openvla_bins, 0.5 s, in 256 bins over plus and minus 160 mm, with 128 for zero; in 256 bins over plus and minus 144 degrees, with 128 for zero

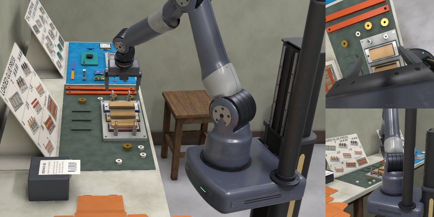R -151 -81 1949, -11 67 73, 99 0 15, 102. Base. Camera 900, 7 -90 -44

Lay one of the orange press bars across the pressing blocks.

128 124 125 128 128 128 236 128 128 128
